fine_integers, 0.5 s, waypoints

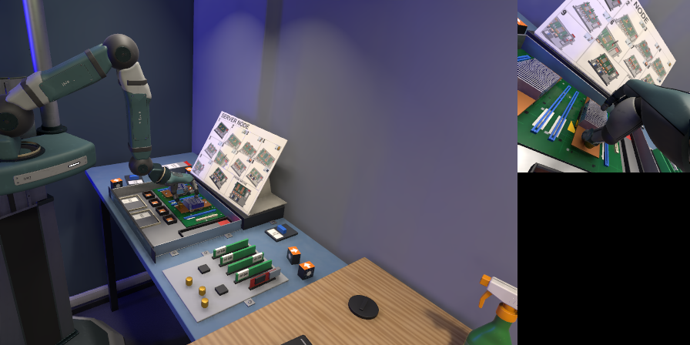R 306 440 906, 16 26 -95, 49 82 30, 35, tips 22 9 125, 15 74 125, 6 43 74. Base. Camera 1090 -451 1548, -45 80 -40, 85 52 9
30579,44040,90576,8029,29142,4514,3479,2246,899,12484,1536,7439,12495,641,4317,7450,0,0,0

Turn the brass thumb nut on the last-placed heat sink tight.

33444,42244,91459,9048,28761,4567,2340,1581,1966,12392,1539,7429,12493,642,4324,7380,0,0,0
